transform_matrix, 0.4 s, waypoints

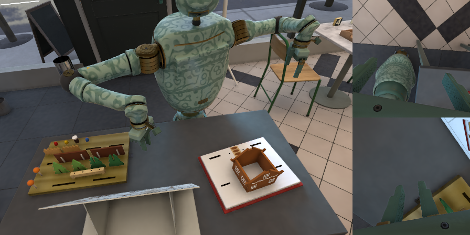R 316 -382 110, 1 0 -100, 64 -76 1, 24. L 298 433 200, 0 0 -100, 88 -48 0, 110. Base. Camera 869 -467 763, -67 28 -69, 45 89 -7
right matrix: 0.764 0.645 0.012 0.316 0.645 -0.764 0.002 -0.382 0.011 0.006 -1.000 0.110; gripper: 0.024
left matrix: 0.481 0.877 -0.004 0.298 0.877 -0.481 -0.002 0.433 -0.004 -0.003 -1.000 0.200; gripper: 0.110
base: 0.000 0.000 0.000

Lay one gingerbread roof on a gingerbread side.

right matrix: 0.487 0.873 0.004 0.230 0.873 -0.487 -0.002 -0.509 0.000 0.004 -1.000 0.119
left matrix: 0.481 0.877 -0.004 0.298 0.877 -0.481 -0.001 0.433 -0.003 -0.003 -1.000 0.200
